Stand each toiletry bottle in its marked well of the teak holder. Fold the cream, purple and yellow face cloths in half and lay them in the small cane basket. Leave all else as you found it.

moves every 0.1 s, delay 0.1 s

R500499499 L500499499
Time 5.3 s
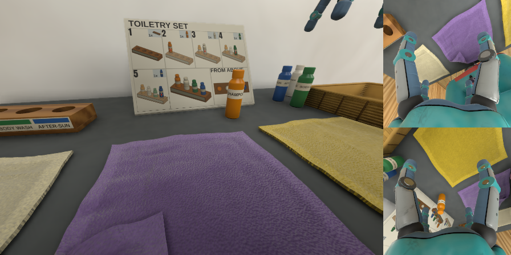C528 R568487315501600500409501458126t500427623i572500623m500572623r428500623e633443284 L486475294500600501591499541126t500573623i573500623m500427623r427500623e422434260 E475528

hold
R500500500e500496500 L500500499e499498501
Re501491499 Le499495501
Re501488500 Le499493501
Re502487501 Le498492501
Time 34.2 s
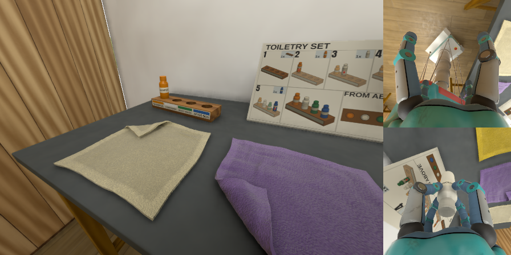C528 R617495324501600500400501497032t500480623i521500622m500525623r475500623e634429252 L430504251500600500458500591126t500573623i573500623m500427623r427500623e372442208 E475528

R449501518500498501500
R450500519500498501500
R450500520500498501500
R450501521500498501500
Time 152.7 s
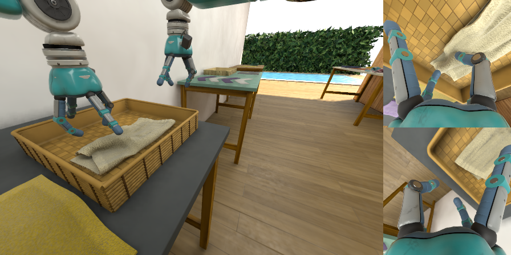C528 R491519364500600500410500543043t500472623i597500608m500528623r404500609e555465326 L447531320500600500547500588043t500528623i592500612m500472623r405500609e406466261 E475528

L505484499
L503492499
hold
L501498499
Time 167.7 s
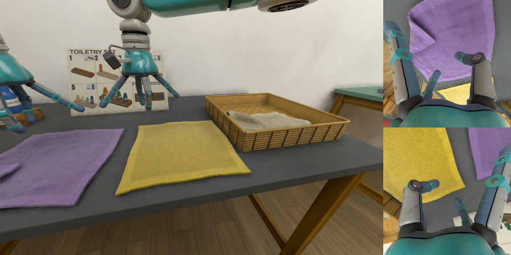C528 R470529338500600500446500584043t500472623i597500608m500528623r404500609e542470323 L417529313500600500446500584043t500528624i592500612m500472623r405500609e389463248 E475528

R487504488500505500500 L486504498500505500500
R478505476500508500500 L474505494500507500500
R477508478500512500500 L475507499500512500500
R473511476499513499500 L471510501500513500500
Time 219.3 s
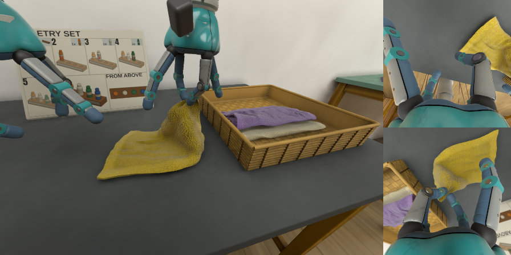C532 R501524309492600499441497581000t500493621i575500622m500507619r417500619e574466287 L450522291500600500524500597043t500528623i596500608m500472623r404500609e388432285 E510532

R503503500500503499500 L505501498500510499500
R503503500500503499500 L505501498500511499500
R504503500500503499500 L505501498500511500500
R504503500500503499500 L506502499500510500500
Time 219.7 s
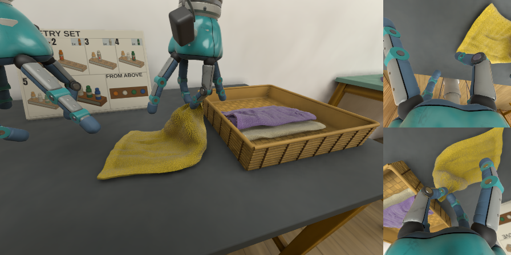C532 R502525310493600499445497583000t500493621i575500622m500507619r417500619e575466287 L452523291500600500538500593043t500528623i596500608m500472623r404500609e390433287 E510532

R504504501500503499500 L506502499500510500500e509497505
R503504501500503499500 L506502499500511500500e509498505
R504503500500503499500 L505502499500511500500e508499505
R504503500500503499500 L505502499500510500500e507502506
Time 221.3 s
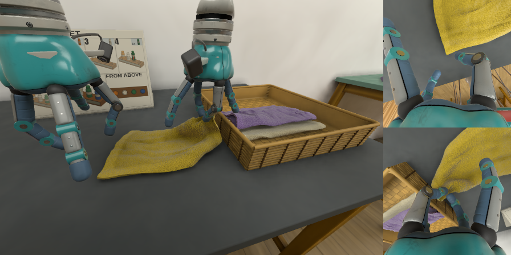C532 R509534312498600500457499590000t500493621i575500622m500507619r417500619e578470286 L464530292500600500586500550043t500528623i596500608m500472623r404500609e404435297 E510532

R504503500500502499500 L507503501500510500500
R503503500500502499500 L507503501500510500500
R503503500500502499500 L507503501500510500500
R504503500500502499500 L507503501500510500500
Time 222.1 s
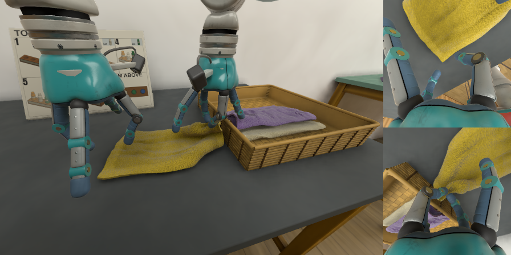C532 R512538312500600500463500593000t500493621i575500622m500507619r417500619e579472286 L470534293500600500598500521043t500528623i596500608m500472623r404500609e411439301 E510532

R503502500 L504502500500507499500
L503500500500504499500
hold
R500499499
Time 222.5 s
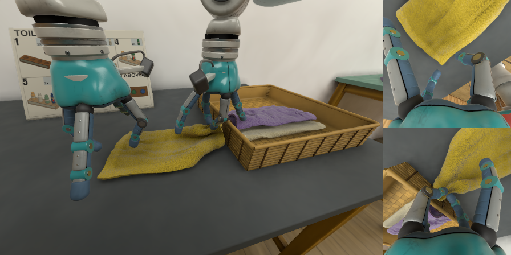C532 R513539313500600500464500593000t500493621i575500622m500507619r417500619e580472286 L471535294500600500599500514043t500528623i596500609m500472623r404500609e412440302 E510532

hold
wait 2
L498508498501499500500e505503502
L496517497501497500500
L496520497
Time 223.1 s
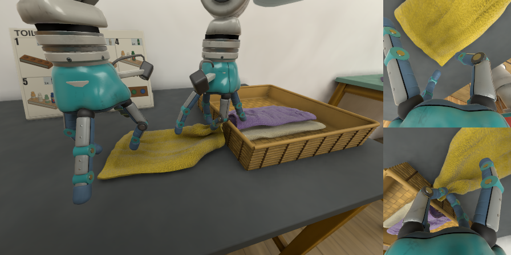C532 R513539313500600500464500593000t500493621i575500622m500507619r417500619e580472286 L470538293500600500599500516043t500528623i596500608m500472623r404500609e413441303 E510532

L498520498500499500500
L499517499
L499515499
L500512499
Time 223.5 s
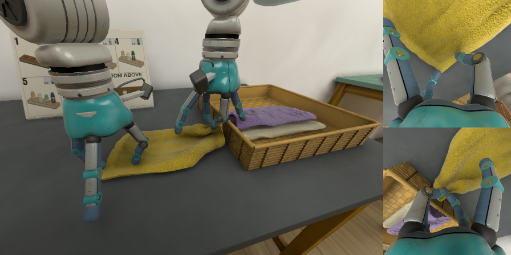C532 R513538313500600500464500593000t500493621i575500622m500507619r417500619e580472286 L470546293500600500599500517043t500528623i596500608m500472623r404500609e414446305 E510532

L500509499
hold
hold
hold
Lt500496500m500505500
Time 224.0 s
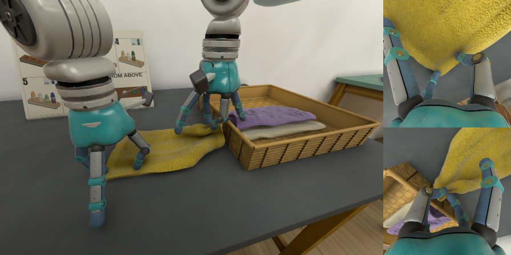C532 R513538313500600500464500593000t500493621i575500622m500507619r417500619e580472286 L470548293501600501599499517042t500527623i596500608m500471623r404500609e415449306 E510532

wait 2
L499503499t500494498m500510497
Lt500481491i498500502m500529486r502500502
Lt500470482i495500504m500542472r505500504
Lt500471482i493500506m500538471r507500505
Lt500482488m500522484r506500505
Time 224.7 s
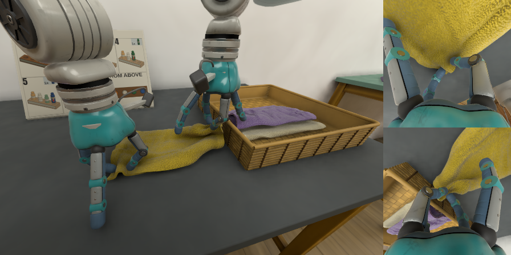C532 R513538313500600500464500593000t500493621i575500622m500507619r417500619e580472286 L470549293500600500599500517002t500510616i593500611m500495613r407500611e415450306 E510532

Lt500483489i495500504m500521485r505500504
Lt500482488i494500504m500523484r506500504
Lt500478485m500525481
Lt500476484i496500503m500526480
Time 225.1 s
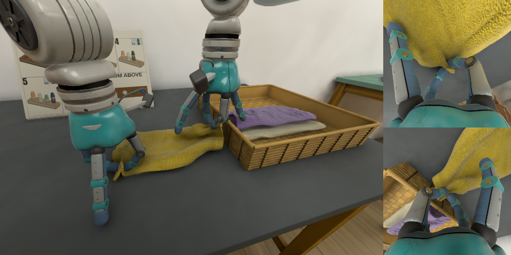C532 R513538313500600500464500593000t500493621i575500622m500507619r417500619e580472286 L470549293501600500599499517002t500511619i588500615m500496614r414500617e415449306 E510532

Lt500474483i495500503m500527478r504500503
R500498499 L500498500t500473481i494500503m500528476r505500503
R500495499 L500491501t500473480i497500502m500530474r504500502
R499492500 L501484502t500472478i496500502m500531472r500500499e499486496
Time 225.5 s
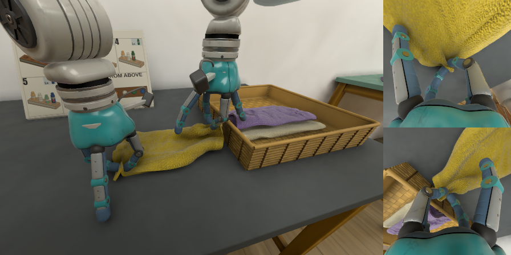C532 R513538313500600500464500593000t500493621i575500622m500507619r417500619e580472286 L470548293501600500599499517001t500509621i583500618m500495618r419500620e415448306 E510532

R499490501 L501479503t500472477i495500503m500532470r501500500
R499489501 L501475504t500471476i497500502m500532468r503500501
R499487502 L501470506i497500502r505500502
R498484504 L501465508m500533467
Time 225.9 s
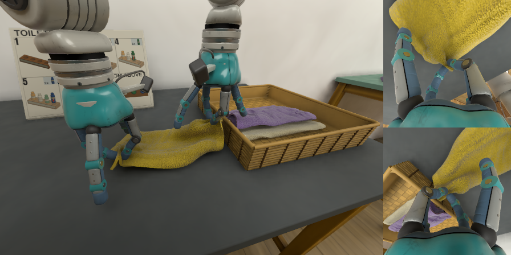C532 R513534313500600500464500593000t500493621i575500622m500507619r417500619e580470286 L470539295501600500599499517001t500509622i580500620m500495619r421500620e412440302 E510532

R497481505 L501458509i500500499
R497480505e494488501 L501454511i501500499
R496479508e493486500 L500453513i500500499e488478484
R496478512 L499453517i497500501e489479484
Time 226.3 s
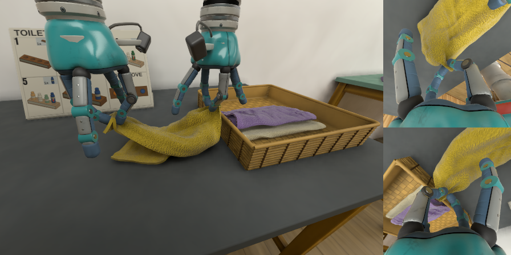C532 R512526316500600500464500593000t500493621i575500622m500507619r417500619e578464286 L471521300500600500599499517001t500509622i579500620m500495619r424500621e406431296 E510532

R495477517 L497457523
R493479521 L495461528499499500500
R492479525 L493464533i498500501
R492479526 L492466535
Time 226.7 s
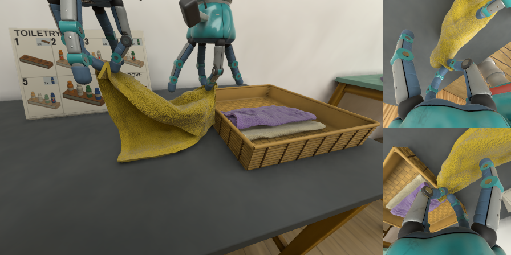C532 R509518324500600500464500593000t500493621i575500622m500507619r417500619e570461286 L469503311501600500598499518001t500509622i576500621m500495619r424500621e402427291 E510532

R492479527 L492467535
R493482526 L493470532
R494490519 L495481523
R497499510 L498495510
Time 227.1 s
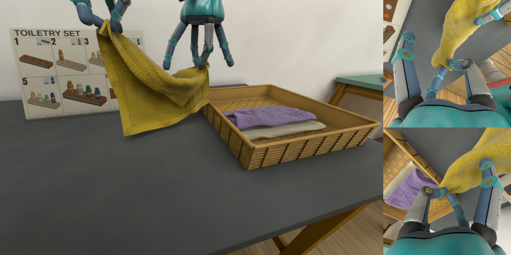C532 R506510335501600500464500593000t500493621i575500622m500507619r417500619e559459286 L466491324501600500598499518001t500509622i575500622m500495619r424500621e402426291 E510532

R501509499 L502511494
R503516490 L504522483e500501501
R504519485 L505527478
R504519483 L506526477
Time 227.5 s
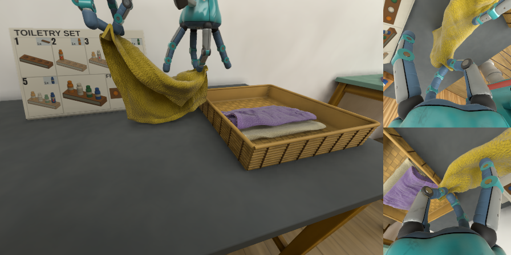C532 R506515335501600500464500593000t500493621i575500622m500507619r417500619e561462286 L467497322500600500598500518001t500509622i575500622m500495619r424500621e403427292 E510532

R504517483 L505526477
R504515484e517506501 L505525476
R504512485e515503500 L506524474
R504511485e513503500 L506523473
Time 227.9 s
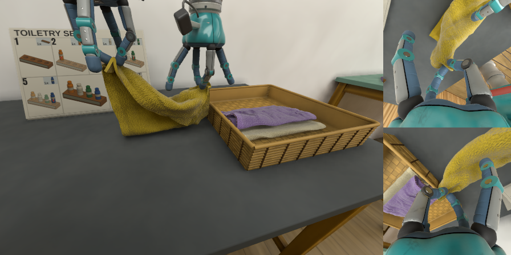C532 R508523328500600500464500593000t500493621i575500622m500507619r417500619e569465287 L469508312500600500598500518001t500509622i575500622m500495619r424500621e404429294 E510532

R504509485 L506522473
R504510484 L506522473
R504509484 L505521473
R504509484 L506521472
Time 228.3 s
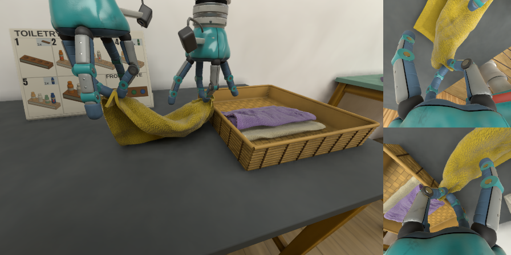C532 R510528322500600500464500593000t500493621i575500622m500507619r417500619e574467287 L472519301500600500598500518001t500509622i575500622m500495619r424500621e409432297 E510532

R504508484 L506522472e521504508
R504509483 L506522473e522505509
R505509484 L506521473e522509510
R504509484 L506521473e523514511
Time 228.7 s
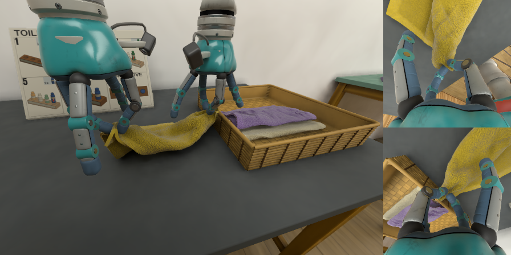C532 R512533315500600500464500593000t500493621i575500622m500507619r417500619e579469286 L475529289500600500598500518001t500509622i575500622m500495619r424500621e417434301 E510532

R504509484 L506522473e526515511
R505509484 L506522473501500500500e528517511
R504509483 L506521473
R503509484 L505520474
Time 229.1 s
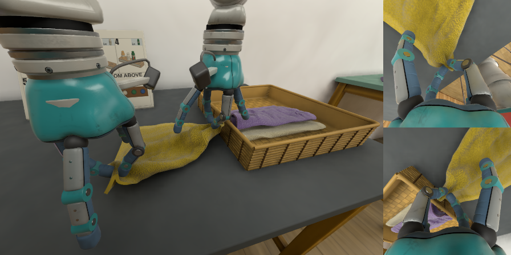C532 R514537308500600500464500593000t500493621i575500622m500507619r417500619e583471286 L477539278500600500598500518001t500509622i575500622m500495619r424500621e429442306 E510532

R503507487 L504517479
R503505490 L504513484
L502506491
R500500497500500499500 L500501496
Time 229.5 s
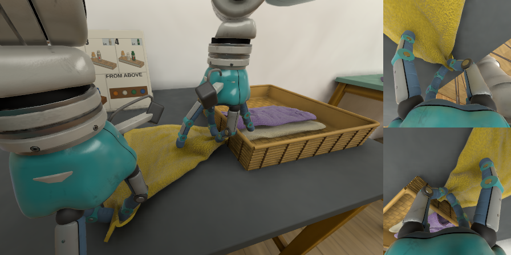C532 R515540303500600500464500593000t500493621i575500622m500507619r417500619e585472285 L479546270500600500598500518001t500509622i575500622m500495619r424500621e436449308 E510532

hold
L500499499
hold
hold
L498499499t500473476i501500500m500532468
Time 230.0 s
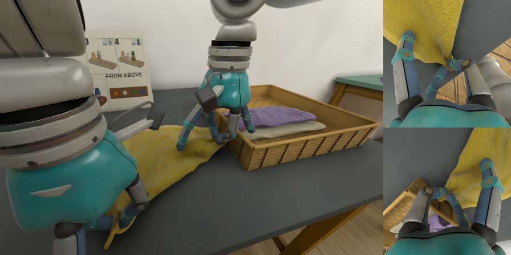C532 R515541303500600500464500593000t500493621i575500622m500507619r417500619e584472285 L479546269500600500598500518001t500509622i575500622m500495619r424500621e436449308 E510532

L496499498t500482486i506500497m500522482r494500497
Lt500502497i512500494m500499498r486500492
Lt500515501i516500490m500482504r483500490
Lt500516502i514500490m500478505r486500490
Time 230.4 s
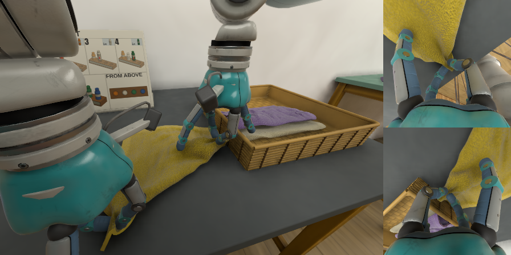C532 R515541303500600500464500593000t500493621i575500622m500507619r417500619e584472285 L478547269500600500598500518004t500512621i583500618m500494618r416500617e436449308 E510532

Lt500515502i510500492m500478505r490500493
Lt500505501m500490502
L499496500t500503500i504500497m500495500
L497488500500501500500t500507500m500493500e500481495
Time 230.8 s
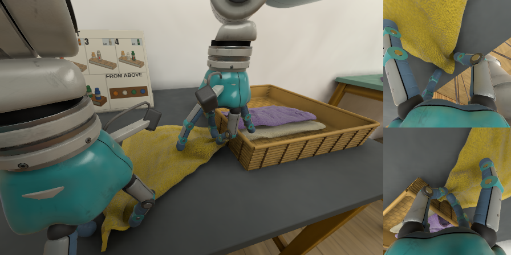C532 R515541303500600500464500593000t500493621i575500622m500507619r417500619e584472285 L478546269500600500598500518040t500526623i595500610m500473623r404500609e435449308 E510532

L495481502500500500500e515451483
L495481505500496500500e519445477
L497485507500492500500e509462482
L496491506500488500500e499484491
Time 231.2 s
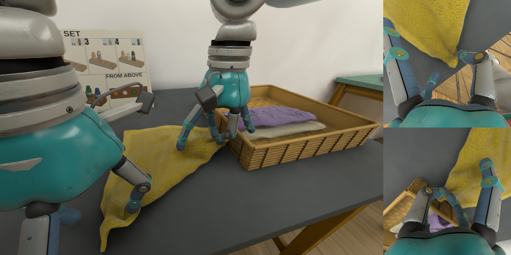C532 R515541303500600500464500593000t500493621i575500622m500507619r417500619e584472285 L476540271500600500598500521052t500533623i597500608m500467623r403500608e440430301 E510532

L497495506500486500500
L498497506500485500500
L499497507500485500500
L498498507500485500500
